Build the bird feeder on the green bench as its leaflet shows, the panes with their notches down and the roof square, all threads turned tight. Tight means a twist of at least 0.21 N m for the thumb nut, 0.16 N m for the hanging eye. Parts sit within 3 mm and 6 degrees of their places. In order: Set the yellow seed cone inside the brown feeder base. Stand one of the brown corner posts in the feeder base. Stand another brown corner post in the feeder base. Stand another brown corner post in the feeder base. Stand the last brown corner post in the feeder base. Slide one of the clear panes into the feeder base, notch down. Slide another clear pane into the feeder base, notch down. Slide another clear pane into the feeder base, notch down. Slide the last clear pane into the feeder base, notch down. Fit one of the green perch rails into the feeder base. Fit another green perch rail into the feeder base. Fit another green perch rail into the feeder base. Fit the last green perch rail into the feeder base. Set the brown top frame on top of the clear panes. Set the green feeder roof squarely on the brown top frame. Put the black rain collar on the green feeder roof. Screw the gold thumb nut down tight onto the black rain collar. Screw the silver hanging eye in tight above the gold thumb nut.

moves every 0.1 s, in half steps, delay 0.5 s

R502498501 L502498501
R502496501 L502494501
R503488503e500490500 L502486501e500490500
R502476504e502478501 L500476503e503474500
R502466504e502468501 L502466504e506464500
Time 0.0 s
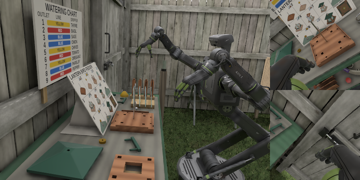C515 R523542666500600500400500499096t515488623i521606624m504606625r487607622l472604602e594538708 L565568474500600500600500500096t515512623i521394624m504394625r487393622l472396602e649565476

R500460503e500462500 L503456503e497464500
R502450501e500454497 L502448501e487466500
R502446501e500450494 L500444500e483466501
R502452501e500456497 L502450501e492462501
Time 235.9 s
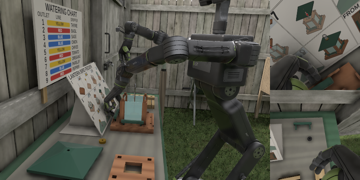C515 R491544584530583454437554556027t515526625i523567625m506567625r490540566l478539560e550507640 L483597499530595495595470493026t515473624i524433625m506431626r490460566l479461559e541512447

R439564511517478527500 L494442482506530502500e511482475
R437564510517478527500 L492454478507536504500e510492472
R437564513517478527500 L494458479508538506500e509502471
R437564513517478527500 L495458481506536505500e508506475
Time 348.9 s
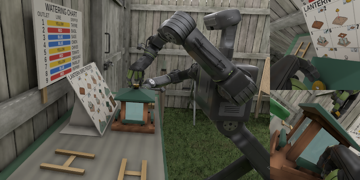C515 R510600518476582447466442426024t516520607i516575607m506543574r490541566l479539560e580571615 L506559492500600501564499577035t515478624i524428625m506428625r490460566l478461560e539494438

L500500497i500505500m500505500
L501500498500500500500i500500499m500505500
Lt500497500i500501500m500501500
L500500500t501490498i499504499m500503498r500500499l501500499
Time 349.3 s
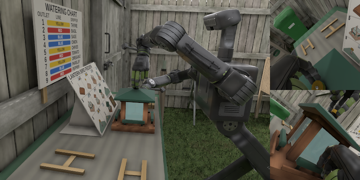C515 R510600518476582447466442426025t516520607i516575607m506543574r490541566l479539560e580571615 L507559492499600501511499599027t515477624i524435625m506435625r490460566l478461560e534501446

Lt501486497i499507498m500505497r500500497l501500497
Li499507498m500506497
L500500497500506500500i499508498m500507497r500500497l501500497
L498500499500526500500t501488497r500500497l501499497
L498500499500552500500
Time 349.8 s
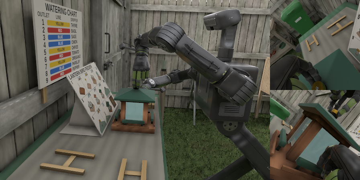C515 R510600518476582447466442426025t516520607i516575607m506543574r490541566l479539560e580571615 L507559492499600501508499600024t515477624i524437626m506438626r490460566l479461559e534502447

L498498499500576500500t501487497r500500497l500500498e515470463
Ri501490500 L498500499500592500500l500500498e521464450
L500500500500600500500r500499497l500500498
L500500500500600500500m499506498l500499498
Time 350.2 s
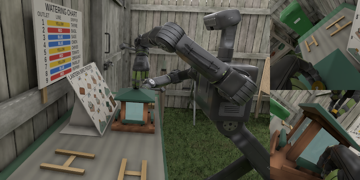C515 R510600518476582447466442426025t516520607i516575607m506543574r490541566l479539560e580571615 L507559492499600501516499599022t515476624i524438625m507439625r490460562l479461555e534501446

L500500500500600500500t500486497i498509497m499507497
L500500500500600500500t500484496i498510497m499508497r500499499l500499499
L500500500500600500500t500483496m500509497l500499499
L501500498500600500500i498511497r500499499
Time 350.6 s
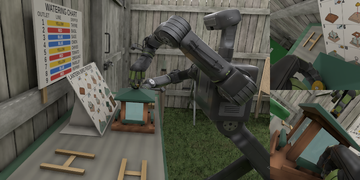C515 R510600518476582447466442426025t516520607i516575607m506543574r490541566l479539560e580571615 L506559492500600501566499575022t516475624i524438626m507439625r490460559l479460553e537496439

L501502498501600498500r499499499
L501502498501600498500t499484496r499499499l500499500e499558423
L504502498501596498500
L504502498501594498500
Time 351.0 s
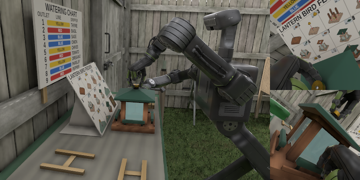C515 R510600518476582447466442426024t516520607i516575608m506543574r490541566l479539560e580571615 L506559493501600500600499501022t516475624i524437626m506439625r490459557l478459551e536501415

L503502497501594498500e479578482
L503502497498596499500
L503502497498598499500
L504502495500600497500
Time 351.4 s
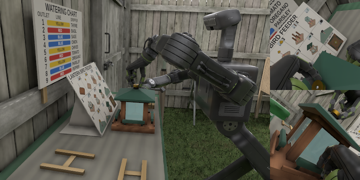C515 R510600518476582447466442426024t516520607i516575607m506543574r490541566l479539560e580571615 L506559493500600499574499433022t516474624i524437626m506438626r490458556l478458551e535513400

L502502494500600497500
L502502494500600497500
L502504494497600497500e472510583
L502502494497598497500t501485496i498512496m499511495r500499500
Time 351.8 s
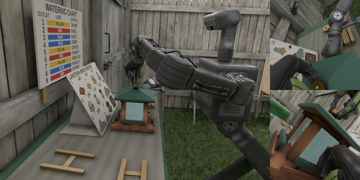C515 R510600518476582447466442426024t516520607i516575607m506543574r490541566l479539560e580571615 L506559493499600499521499402022t515474624i524437626m506438626r489458556l478458551e531525398

L502502494498584499500e484494578
L501502493498562499500e493486555
Ri501491499 L501500493498534499500
hold
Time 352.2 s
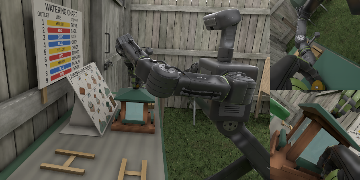C515 R510600518476582447466442426025t516520607i516575608m506543574r490541566l479539560e580571615 L507559493499600500442499419022t514474624i524437626m506438626r489458556l478458551e523534414

hold
Lt501488497i499508498m500507497
Lt501496499i500503499m500503499
Lt500501500i500499500m500499500
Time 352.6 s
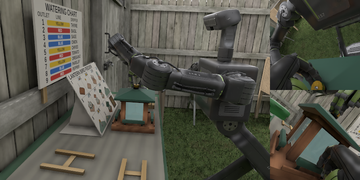C515 R510600518476582447466442426025t516520607i516575608m506543574r490541566l479539560e580571615 L507559493499600500412499453021t514474624i524438626m505438626r490457556l478458551e521533424

Lt500503500i500497500m500497500
Lt500505500i499495500m500495500
Lt501508500i500489499m500489499r500502503l501502503
Lt501502500i500492500m501489499r500501503l500501503
Ri501491500 Lm501495500r500502506l500501504
Lt501498500m501500500r500501504l500501502
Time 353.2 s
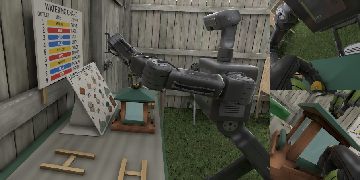C515 R510600518476582447466442426025t516520607i516575607m506543574r490541566l479539560e580571615 L507559493499600500411499455024t513476624i524437626m505437626r490457556l478458551e521533426

Lm500502500l501502504
L501498498500496500500r500500502l501501504
L500498500500476500500r500500502l501501503
L498498499500454500500r500500502e509496452
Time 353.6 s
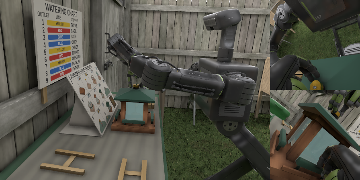C515 R510600518477582447466442426024t516520607i516575607m506543574r490541566l479539560e580571615 L507559493500600500411499455040t514481624i524427626m506425625r490459560l478459554e521533426

Ri501491500 L500500497500428500500r500500502l500500501
L500498497500410500500
L500498497500402500500e528482417
L500498500501398498500
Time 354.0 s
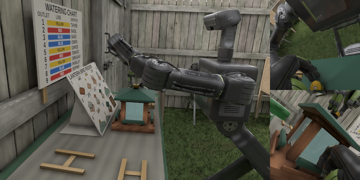C515 R510600518477582447466442426024t516520607i516575607m506543574r490541566l479539560e580571615 L507559493500600499415499448038t515480624i524426626m506426625r490459564l479461559e522533424

L500498500503398500500
L498498499502400501500
Ri501491501 L498498499502404501500e536438470
L500498500503406500500
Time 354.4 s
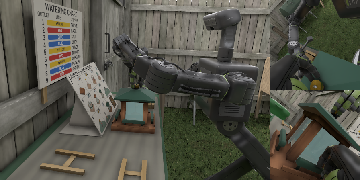C515 R510600518477582447466442426024t516520607i516575607m506543574r490541566l479539560e580571615 L507559493500600498461498408038t515480624i524427626m506426625r490459566l478461560e526530408

L500498500501408498500
L500498500500410500500
L500498500500406500500e514432548
L500500500501402498500
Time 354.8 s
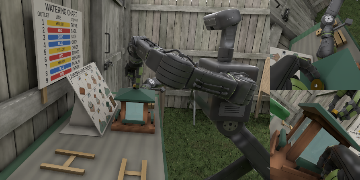C515 R510600518476582447466442426024t516520607i516575607m506543574r490541566l479539560e580571615 L506559493501600499525499403038t515480624i524427626m506426625r490459566l478461560e531524399

L498500499501398498500
L498498499498398499500e505446593
L500498500498398499500
Ri501491499 L500498500498398499500
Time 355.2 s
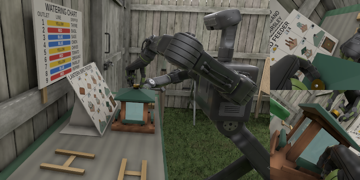C515 R510600518476582447466442426024t516520607i516575608m506543574r490541566l479539560e580571615 L507559493501600500581499441038t515480624i524427626m506426625r490459566l478461560e536510400

L501500498498398499500e504484595
L501500498500400497500i500503499m500501500
L501500498501400498500t500496500i500507499m500505500
L501500498501400498500i500506500e474540562
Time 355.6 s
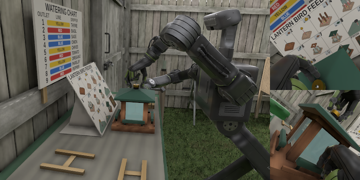C515 R510600518476582447466442426024t516520607i516575608m506543574r490541566l479539560e580571615 L506559492501600501598499521038t515480624i524427626m506426625r490459566l478461560e538496421

L501500498498410499500t500496500m500505500e466552544
L500502497498430499500t500496500i500504500m500505500
L500500497500456500500t500501500i500505500m500505500e499506523
L501500498501482498500i500505500m500505500
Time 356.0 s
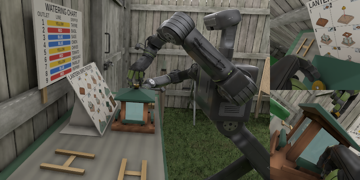C515 R510600518476582447466442426024t516520607i516575607m506543574r490541566l479539560e580571615 L506559492500600502564499577037t515480624i524428625m506427625r490459566l478461560e539494436

L501500498i500505500m500505500
Li499501500m500505500
Lt501498500i499502500m500501500
Ri501492500 Lt501491499i499504499m500502499r500500499l501500499
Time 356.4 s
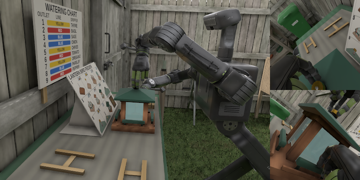C515 R510600518477582447466442426024t516520607i516575607m506543574r490541566l479539560e580571615 L507559492499600501509499600027t514476624i524435625m506434625r490459566l478461560e534501446

L500500500500514500500t501485497i499508497m500505497r500500497l501500497
L498500499500536500500t501482496i498510496m500508496e493506481
L498500499500564500500t501484496r500500497l501500497e501490467
L498500499502586501500t501486497i498509497m500507497r500500497l501499497e522462458
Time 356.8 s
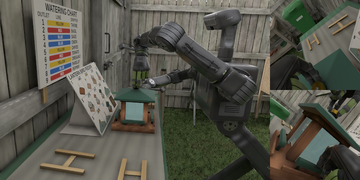C515 R510600518476582447466442426024t516520607i516575607m506543574r490541566l479539560e580571615 L507559492499600501505499600025t514478624i524437626m506439626r490459566l478461560e535501447

L500500500500596503500t500488497i499508498m500506498
L500500500499600502500t500490498i499507498m500505498r500500497l500500498e509484430
L500500500500600500500t500488497i499509497l500500498
L500500500500600500500t500487497i498510497m499507497r500499497l500500498e490524409
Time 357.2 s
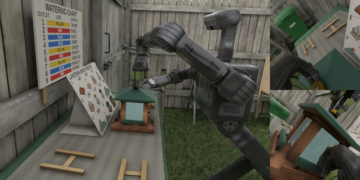C515 R510600518477582447466442426024t516520607i516575607m506543574r490541566l479539560e580571615 L506559492500600501532499595022t515475624i524438625m506439625r490460563l479461557e534500443

L501500498500600500500t500485496m499508496l500499498
L501502498500600500500i498511497r500499498
Ri501491501 L501502498500600500500m500508497r500499499l500499499e498548409
L501502498501600498500l500499499
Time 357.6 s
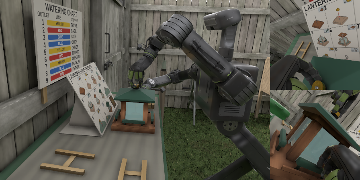C515 R510600518477582447466442426025t516520607i516575607m506543574r490541566l479539560e580571615 L506559492500600501587499549022t515475624i524437626m507438625r490460559l479460553e537496429

L503502497501598498500
L503502497500596500500r499499499
L503502497500592500500e493554468
L503502497500590497500e490546484
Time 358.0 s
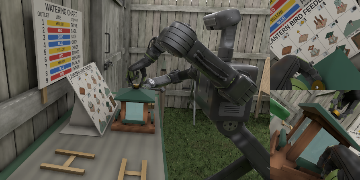C515 R510600518477582447466442426024t516520607i516575607m506543574r490541566l479539560e580571615 L506559493501600500599500485022t515474624i524437626m506438625r490459557l478460552e535502414

L503502497500590497500
L503502497500594497500t499487497i498512496m500509496
Ri501491500 L502502494500598497500e467550540
L502502494500602497500
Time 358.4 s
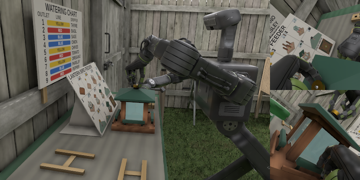C515 R510600518477582447466442426024t516520607i516575608m506543574r490541566l479539560e580571615 L506559493500600499557500418022t515474624i524437626m506438625r490457556l478459551e534517398

L502502494498602499500
L501502493498602499500e472518581
L501502493498596499500t502486496
L501502493498578499500
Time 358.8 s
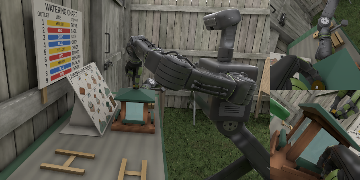C515 R510600518476582447466442426025t516520607i516575608m506543574r490541566l479539560e580571615 L507559494499600499491499400022t514474624i524437626m506438625r489457556l478459551e529528402

Ri501491499 L501502493497556497500
L500500494498528499500
L500500494498508499500
hold
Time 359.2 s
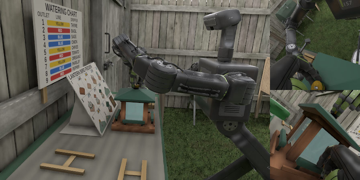C515 R510600518476582447466442426025t516520607i516575608m506543574r490541566l479539560e580571615 L507559493498600500431499427022t513474624i524438626m506438625r489457556l478459551e524532414

Lt504485497i498509497
Lt503490498i499506498m500506498
Lt500498500i500501500m500501500
Lt500501500i500499500m500498500
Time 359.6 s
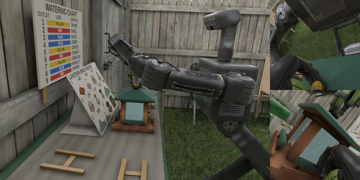C515 R510600518476582447466442426025t516520607i516575607m506543574r490541566l479539560e580571615 L507559493499600500411499455022t513475624i524438625m506438625r489457556l478459551e521533426

Lt500503500i500497500m500497500
Lt500506500i500491500m500491500r500500501l500500501
Lt501506500i500488499m500490499r500500503l500501503
Lt502501500i499493499r500501503l501503504
Li499498500m500498500r500502506l501502505
Ri501491501 Lr500501504l501500503
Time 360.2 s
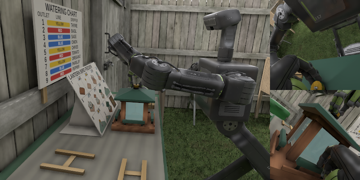C515 R510600518476582447466442426024t516520607i516575607m506543574r490541566l479539560e580571615 L507559493499600500411499455026t512477624i524436626m506435625r489457556l478459551e521533426

Lr500500504l501500502
L500498500500494500500r500500502l500500502
L498498499500472500500r500500502e505494473
L500500497500448500500r500500502l500500502
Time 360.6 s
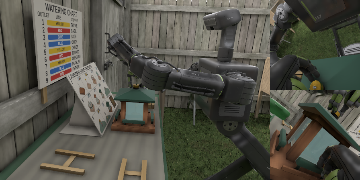C515 R510600518477582447466442426024t516520607i516575607m506543574r490541566l479539560e580571615 L507559493499600499411499455040t514481624i524426625m506426625r490458559l478461554e521533426

L500498497500424500500
L500498497500408500500r500501501e524494413
L500498497502400501500
Ri501491500 L498498499503400500500e534470425
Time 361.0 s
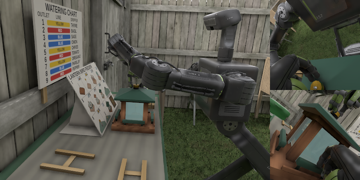C515 R510600518477582447466442426025t516520607i516575608m506543574r490541566l479539560e580571615 L507559493499600499415499447038t514480624i524427625m506427625r490459564l478461558e522532423

L498498499503400500500
L498498499501400498500
L500498500500404500500
L500498500502408501500e529434493
